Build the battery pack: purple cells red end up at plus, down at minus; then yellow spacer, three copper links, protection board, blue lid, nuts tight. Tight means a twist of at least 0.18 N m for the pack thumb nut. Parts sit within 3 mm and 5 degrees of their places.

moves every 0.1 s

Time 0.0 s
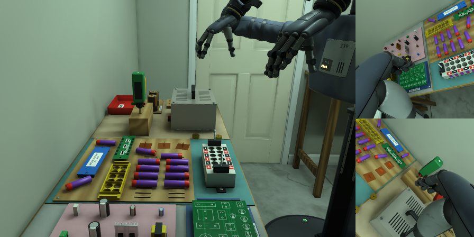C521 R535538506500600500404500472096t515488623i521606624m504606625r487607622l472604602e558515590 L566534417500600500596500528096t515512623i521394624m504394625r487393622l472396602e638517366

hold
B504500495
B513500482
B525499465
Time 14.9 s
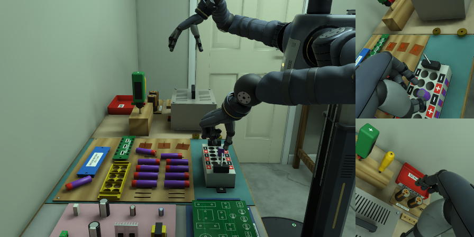C521 R509538546500600500400500507096t515488623i521606624m504606625r487607622l472604602e559515617 L530589435510598514568503427013t515472624i515433626m506456573r490459565l479461559e601526362

L473490508501513498500
L465498511501516497500r500501501
L461504512501517497500e445517514
L461506512500518498500
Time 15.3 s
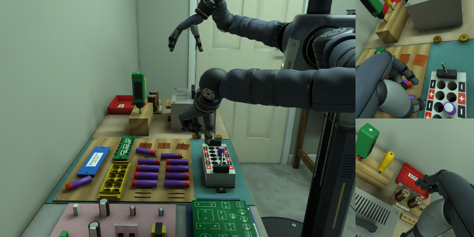C521 R509538545500600500400500507096t515488623i521606624m504606625r487607622l472604602e559515617 L516587439517598513550502414013t515472624i515433626m506456574r490460566l479461559e582533365

L462506512500518498500
L464508513500517497500
L464511512500517498500
L464513511500517498500
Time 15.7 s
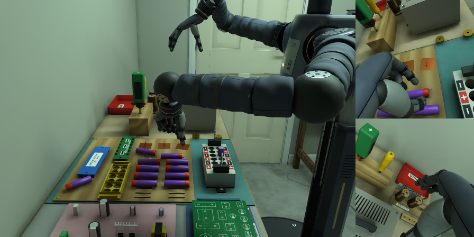C521 R509538546500600500400500507096t515488623i521606624m504606625r487607622l472604602e559515617 L500591444524597508526501403013t515472624i515433626m506456574r490460566l479461559e560539377

L469515510499516498500
L476516508499513498500e469507531
L486514505499509499500e481503521
L494510502500505500500
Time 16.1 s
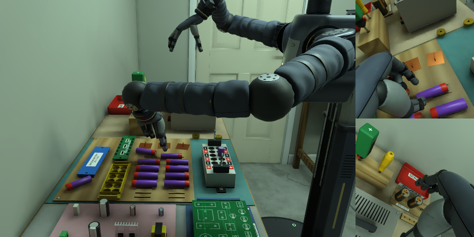C521 R508538546500600500400500507096t515488623i521606624m504606625r487607622l472604602e559515617 L490597447528596502506500400013t515472624i515433626m506456574r490460566l479461559e546543390

L499505500500503500500
hold
hold
hold
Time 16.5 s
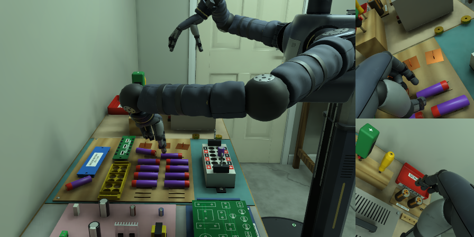C521 R509538546500600500400500507096t515488623i521606624m504606625r487607622l472604602e559515617 L490599447528596501503500400013t515472624i515433626m506456574r490460566l479461559e545544391

L499507500500501501500
L498514500500502501500
L499516500
L500513500
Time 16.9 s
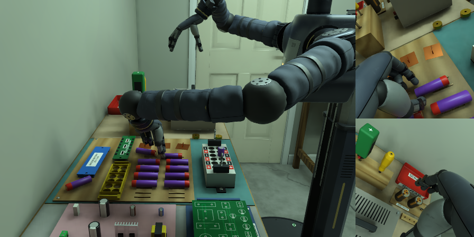C521 R509538546500600500400500507096t515488623i521606624m504606625r487607622l472604602e559515617 L489604447527596501501500400013t515472624i515433626m506456574r490460566l479461559e544546393

L500509500
L500505500
L500502500
hold
Lt500496500i500506500
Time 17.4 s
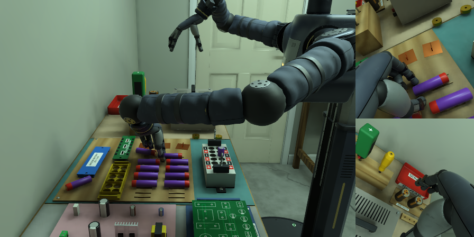C521 R509538546500600500400500507096t515488623i521606624m504606625r487607622l472604602e559515617 L489606447527596501501500400013t515472624i515433626m506456574r490460566l479461559e544547393

Lt500495500i500507500
Lt500495500i500507500
Lt500495500i501508499
Lt500498499i501505498
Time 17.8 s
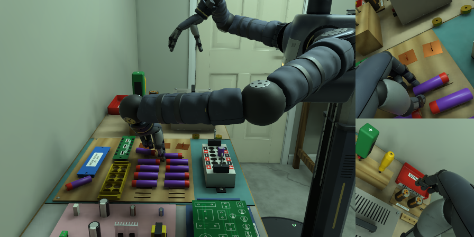C521 R509538546500600500400500507096t515488623i521606624m504606625r487607622l472604602e559515617 L489606447527596501502500400006t515469625i515439626m506456574r490460566l479461559e544547393

Li501505498m500500498r500499498l500500499
Lm500500497l500500498
L501496500t500497499i500503499r500500497
L502492500m500500498r500500498
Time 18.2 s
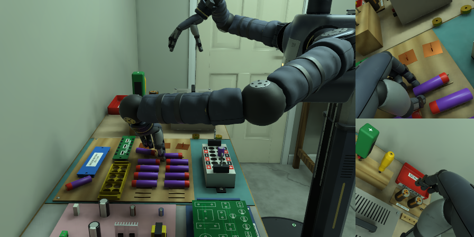C521 R509538546500600500400500507096t515488623i521606624m504606625r487607622l472604602e559515617 L489605447527596501502500400007t515470624i516440626m506456572r490459564l478461558e544547393

L504485500500499500500
L507481500
L512479500500499500500
L514480500500498500500
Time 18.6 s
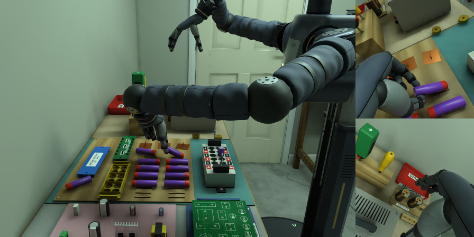C521 R509538546500600500400500507096t515488623i521606624m504606625r487607622l472604602e559515617 L491599447527596501503500400007t515470624i516440625m506456571r490459563l478461557e547544389

L509487500e506491491
L504495500
hold
hold
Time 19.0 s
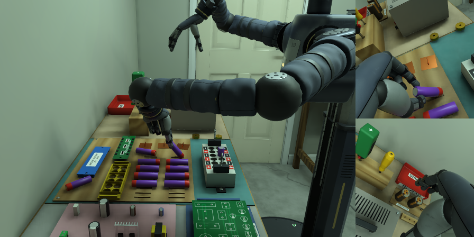C521 R509538546500600500400500507096t515488623i521606624m504606625r487607622l472604602e559515617 L495595447527596501504500400007t515470624i516440625m506456571r490459563l478461557e549542386

L500493500500501500500t501494499i501504499m500500499l501499499
L502485500501502502500t501492498i501506498m500500497r499499498l501499498
L510477499503503508500
L519473497505505512500m500500497r500500497l500500498
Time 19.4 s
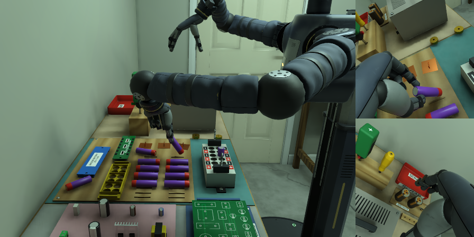C521 R509538546500600500400500507096t515488623i521606624m504606625r487607622l472604602e559515617 L495591447524597502502501400006t515469624i516440625m506456569r490459562l479460556e551540384

L527474496506506514500m500500497r500499497l500500498
L532479495506506514500
L535484495507506514500
L536487495507506513500i501507498m500500499l500499499
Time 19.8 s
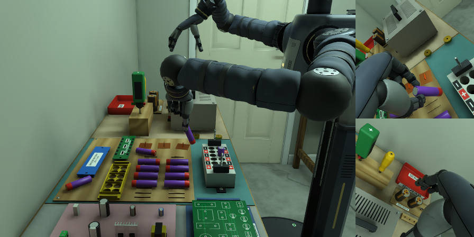C521 R509538546500600500400500507096t515488623i521606624m504606625r487607622l472604602e559515617 L508580446501599510491510401006t515469624i516440625m506456566r490458559l479460554e566537372

L537490495508506513500
L536492495508506513500
L534495495507506511500
L529497496507505509500
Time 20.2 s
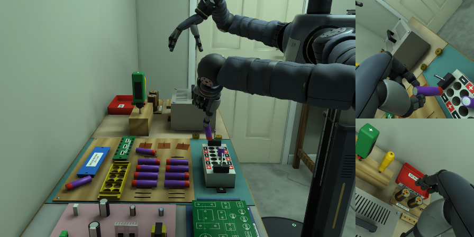C521 R509538546500600500400500507096t515488623i521606624m504606625r487607622l472604602e559515617 L523576444483596521480518404006t515469624i516440625m506456566r490458558l478459553e585532364

L520499497505504507500
L512500498503502504500
L505501499502501501500
hold
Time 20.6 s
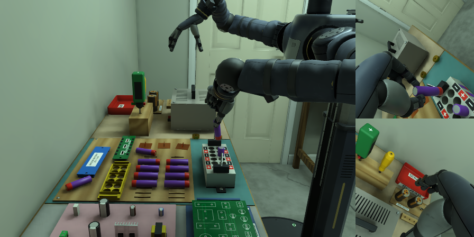C521 R509538546500600500400500507096t515488623i521606624m504606625r487607622l472604602e559515617 L529576443477593527475522406006t515469624i516440625m506456566r490458558l478459553e594528362

L500500500
hold
hold
L500500500500501499500
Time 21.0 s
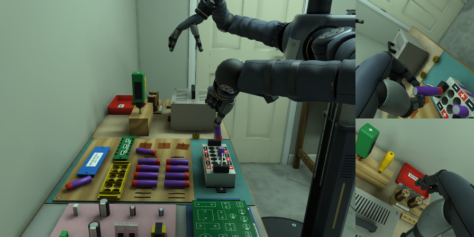C521 R509538546500600500400500507096t515488623i521606624m504606625r487607622l472604602e559515617 L529576443478594528475522406006t515469624i516440625m506456566r490458558l478459553e594528362

L500502499500501497500
L500504500
L501507501
L502509501
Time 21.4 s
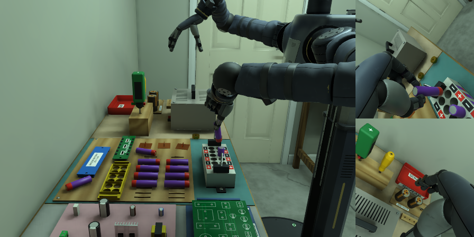C521 R509538546500600500400500507096t515488623i521606624m504606625r487607622l472604602e559515617 L529578443481594528475523406006t515469624i516440625m506456566r490458558l478459553e593529363

L503511501
L503512502
L502511502
L500508501
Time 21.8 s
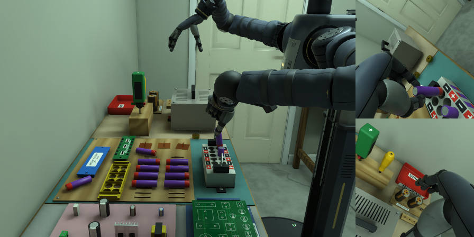C521 R509538546500600500400500507096t515488623i521606624m504606625r487607622l472604602e559515617 L530583444481594528474523406006t515469624i516440625m506456566r490458558l478459553e592530363

L499505499
L498502498500500501500
L498501498499500501500
L500501500498500502500
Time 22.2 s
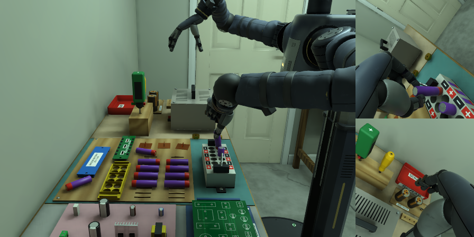C521 R509538546500600500400500507096t515488623i521606624m504606625r487607622l472604602e559515617 L530585443480594527474521406006t515469624i516440625m506456566r490458558l478459553e592530363

L501501502497500504500
L503501503495500506500
L505502504494500507500
L506503505492500508500
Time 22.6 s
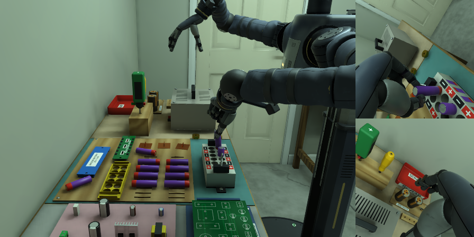C521 R509538546500600500400500507096t515488623i521606624m504606625r487607622l472604602e559515617 L531586445471594520473512405006t516469624i516440625m506456566r490458558l478459553e593529362

L507504506492500508500
L504503504495500506500
hold
L500500500
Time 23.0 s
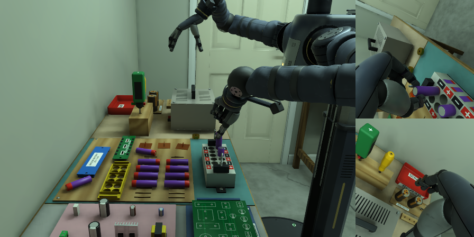C521 R509538546500600500400500507096t515488623i521606624m504606625r487607622l472604602e559515617 L532587446465592514472504404006t516469624i516440625m506456566r490458558l478459553e594529362

hold
L501500500
L501505501499500501500
L502510502498500502500
L502512501
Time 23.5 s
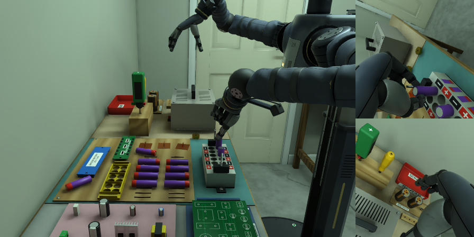C521 R509538546500600500400500507096t515488623i521606624m504606625r487607622l472604602e559515617 L532589446463592513472502404006t516469624i516440625m506456566r490458558l478459553e594529362

L501511500t500495499i500505499
L500506500t500498500i500502500
Lt500501500i500499500
Lt500502500i500498500
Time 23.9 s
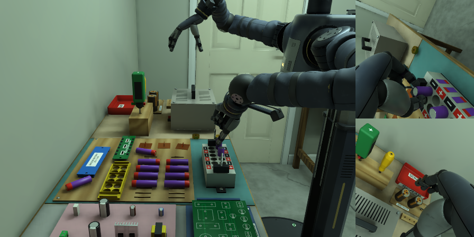C521 R509538546500600500400500507096t515488623i521606624m504606625r487607622l472604602e559515617 L532592446463592512472502404007t515470625i515439626m506456565r490458558l478459553e594530362

Lt500503500i500496500
hold
Lt500501500
hold
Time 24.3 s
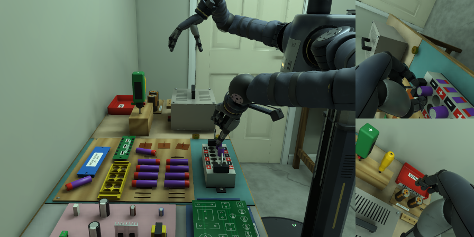C521 R509538546500600500400500507096t515488623i521606624m504606625r487607622l472604602e559515617 L532592446463592512472502404011t515472624i516436626m506456565r490458558l478459553e594530362

hold
hold
hold
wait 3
L500499500
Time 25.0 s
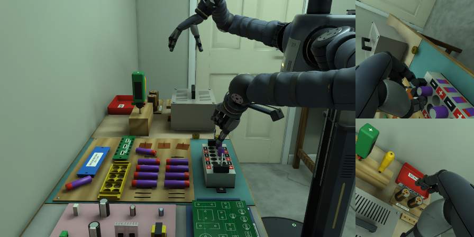C521 R509538546500600500400500507096t515488623i521606624m504606625r487607622l472604602e559515617 L532592446463592512472502404012t515472624i516435626m506456565r490458558l478459553e594530362

L500494500
L500486500i500499500m500500502r500500502l500500502
L500472500500498501500m500502504r500502503l501502503
L498458500500496501500m500501504r500502504l500501502
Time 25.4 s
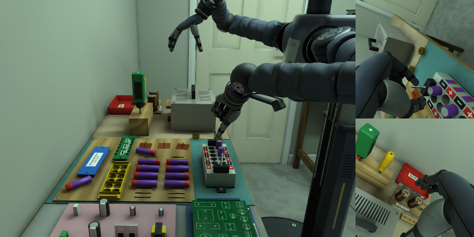C521 R509538546500600500400500507096t515488623i521606624m504606625r487607622l472604602e559515617 L532583446462592512474501403011t515472624i516434626m506457568r490459561l478460555e595528362

L496452499500496502500m500501504r500502504l500500502
L494451498501496502500m500501503l500500502
L488451496501495502500m500500502r500500502
L481456494500495502500m500500502r500500502l500500502
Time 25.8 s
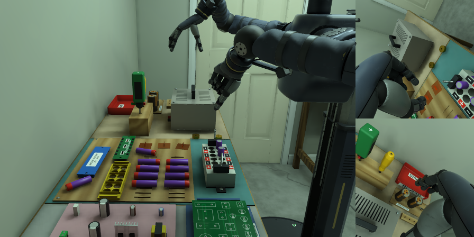C521 R509538546500600500400500507096t515488623i521606624m504606625r487607622l472604602e559515617 L528561444458590509481501402011t515472624i516434626m506458571r490460564l478460557e596526362

L471472492500496502500
L463492490500496502500m500499502l501500501
L465517490500495502500
L472536491500495502500l501501501
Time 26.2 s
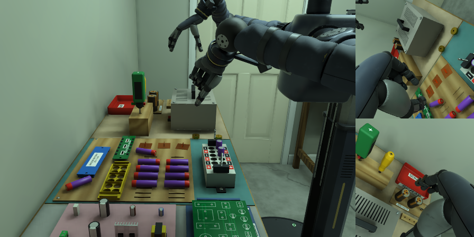C521 R508538546500600500400500507096t515488623i521606624m504606625r487607622l472604602e559515617 L514562440456589507487501401012t515472624i516434626m507457573r490460566l479460559e589529363

L481546494500495503500e498504500
L487549496499495503500m500500501e499504500
L492550497499496503500e500505500
L495551498500496502500
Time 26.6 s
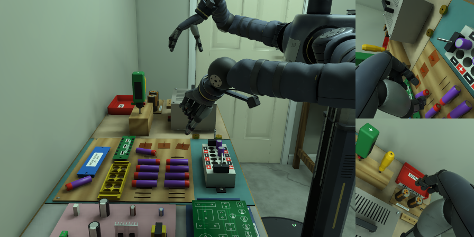C521 R509538546500600500400500507096t515488623i521606624m504606625r487607622l472604602e559515617 L508583439452588503494500400012t515472624i516434626m507457574r490460566l479461559e587531364

L497546499500496502500
L499539500500496502500
L500527500
L500517500499499501500
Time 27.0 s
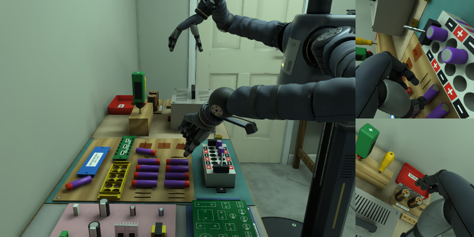C521 R509538546500600500400500507096t515488623i521606624m504606625r487607622l472604602e559515617 L507598438451587501498500400012t515472624i516434626m507457574r490460566l479461559e586535364

L500507500499499501500
hold
hold
L500507500
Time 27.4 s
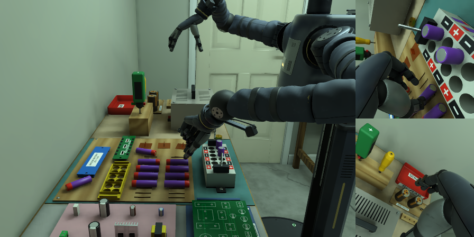C521 R509538546500600500400500507096t515488623i521606624m504606625r487607622l472604602e559515617 L507599438450587500499499400012t515472624i516434626m507457574r490460566l479461559e586535364

L500515500500501500500
L500516500
L500513501
L500509500
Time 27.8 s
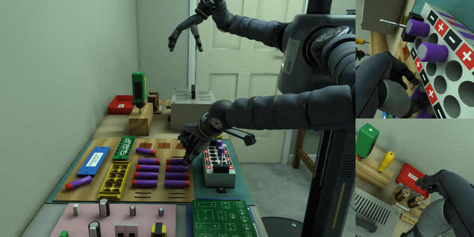C521 R509538546500600500400500507096t515488623i521606624m504606625r487607622l472604602e559515617 L507605438450587501498499400012t515472624i516434626m507457574r490460566l479461559e585537365

L500506500
hold
hold
Lt500496500i500505500
Lt500495500i500506500
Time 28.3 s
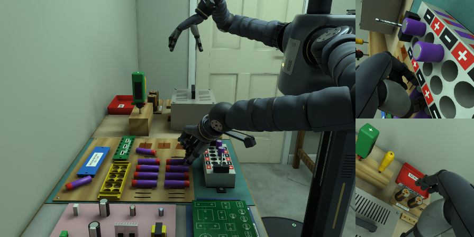C521 R509538546500600500400500507096t515488623i521606624m504606625r487607622l472604602e559515617 L507606438450587501498500400011t515472624i515435626m507457574r490460566l479461559e584538365

Lt500495500
Lt499500500i501507500
Lt500501500i501508500
Lt500495499i501506498m500500499r500499500
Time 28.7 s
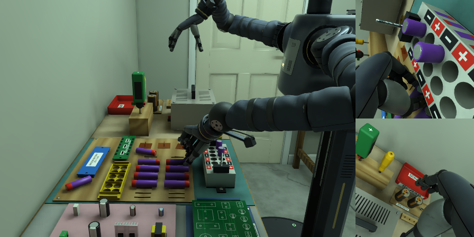C521 R509538546500600500400500507096t515488623i521606624m504606625r487607622l472604602e559515617 L507606439450587501498500400007t515470625i515440627m507457574r490460566l479461559e584538365

Lt501489497i501509496m500500497r500499498l500500498
Lt501487497r500500497
Lt501488497i502510497m500500497r500500497l501500497
L500498499i502511497m500500497r500500497l501499497
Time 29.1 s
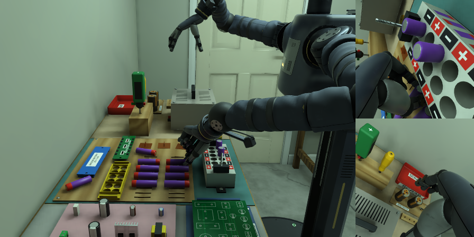C521 R509538546500600500400500507096t515488623i521606624m504606625r487607622l472604602e559515617 L507606438450587501498500400005t515468624i515440626m507457572r490460563l479461557e584538365

L500496500m500500497r500500497
Lt501491498i502510497m500500497r500500497l500500498
L500498500t501494499i501507498m500500497r500500497l500500498
Lr500499498l500499498
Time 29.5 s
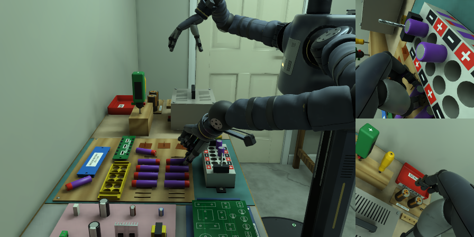C521 R509538546500600500400500507096t515488623i521606624m504606625r487607622l472604602e559515617 L507605438450587500498499400005t515468625i516440626m507456568r490460560l479460554e585537365

Lr500498500l500499500
hold
L500498500
L500496500m500500501
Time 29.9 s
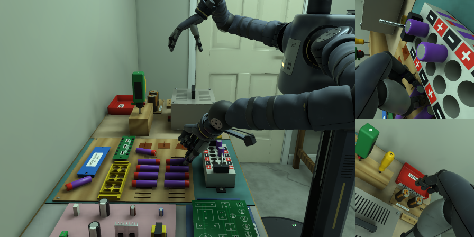C521 R509538546500600500400500507096t515488623i521606624m504606625r487607622l472604602e559515617 L507605438450587500498499400006t515469625i516440626m507456567r490458560l479459554e585537365

L500489500
L500483500i500506498r499500501
L500480500500499500500t500494498m500500501l500501501
L501480500i500505499r500501501
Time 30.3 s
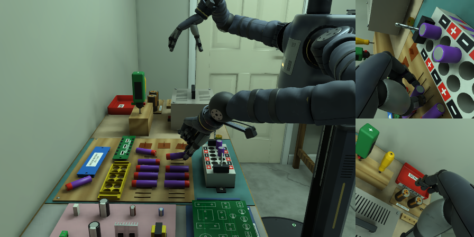C521 R509538546500600500400500507096t515488623i521606624m504606625r487607622l472604602e559515617 L507599438450587500499499400006t515469625i515440626m507456568r490458560l479460554e586535364

L500487500t501495499m500500502
Lr500500501l501500501
Lr500500501
hold
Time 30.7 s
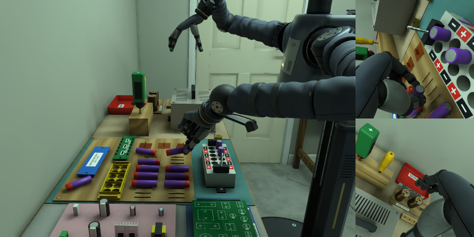C521 R509538546500600500400500507096t515488623i521606624m504606625r487607622l472604602e559515617 L507595438450587500499499400006t516469625i515439626m507456570r490459562l479460556e587535364

L501500500501500502500t500495499l500500501
L502501500501500508500m500500501r500500501
L503502500500500515500t500496499
L503502500500500518500
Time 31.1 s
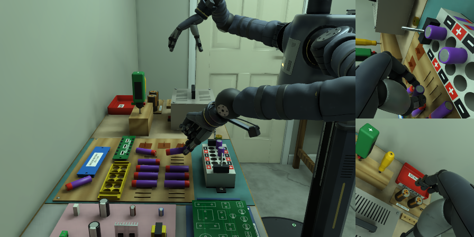C521 R509538546500600500400500507096t515488623i521606624m504606625r487607622l472604602e559515617 L507596438440580500499500400006t516469625i515440626m507457570r490459563l479460557e590533363

L503502500500500517500
L502501501500500511500
L501500501
hold
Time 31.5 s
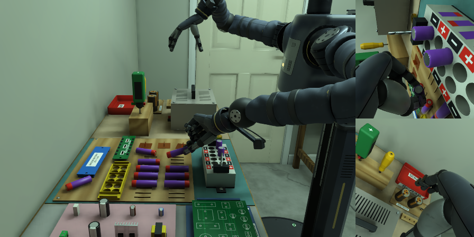C521 R509538546500600500400500507096t515488623i521606624m504606625r487607622l472604602e559515617 L508596438428569501499500400006t516469625i515440626m507456570r490459563l479460557e593532363

hold
hold
Li501504499
Lm499500501
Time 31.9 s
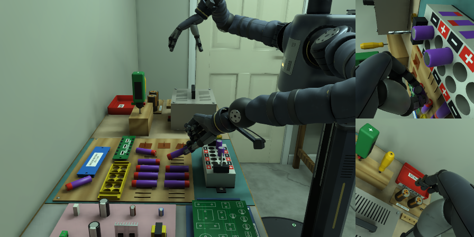C521 R509538546500600500400500507096t515488623i521606624m504606625r487607622l472604602e559515617 L508596438428570501499500400006t516469625i515440626m507456570r490459563l479460557e593532363

Lr500500501l500500501
hold
hold
L500494500500500499500t500493498i501507498l501500500
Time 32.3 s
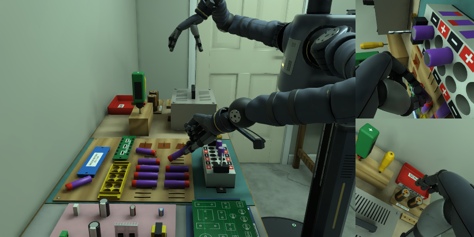C521 R509538546500600500400500507096t515488623i521606624m504606625r487607622l472604602e559515617 L508596438428570500499500400006t516469625i516440626m506456571r490459564l478460558e593532363

L500489500501500497500m500500498r500500498l501500499
L500486500502499491500l501500498
L500485500503499485500r500500498
L501484500504499483500
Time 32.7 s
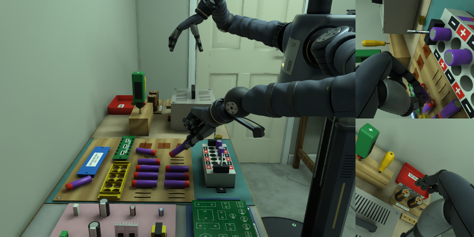C521 R509538546500600500400500507096t515488623i521606624m504606625r487607622l472604602e559515617 L508591438438578502500502400006t516469625i516440626m506456570r490459562l479460556e592531363

L503485501504499483500
L504486501504498483500
L505486501505498483500m500500499r500500499l500500499
L506486501505499483500
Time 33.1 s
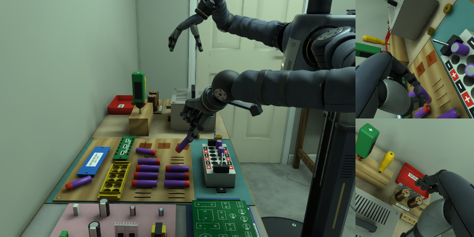C521 R509538546500600500400500507096t515488623i521606624m504606625r487607622l472604602e559515617 L510585439459591506504509400006t516469625i516440626m506456569r490459561l479460555e590532363

L507488502505499483500
L508489502505498484500
L509491501506498483500
L509491501506499483500e493500501
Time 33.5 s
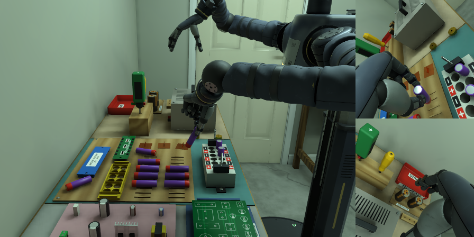C521 R509538546500600500400500507096t515488623i521606624m504606625r487607622l472604602e559515617 L515580440483598514509515402006t516469625i516440626m506456569r490459561l479460555e586533364

L509492502506499484500e494499501
L510493502506498484500
L510495501506498484500
L511496501507499484500
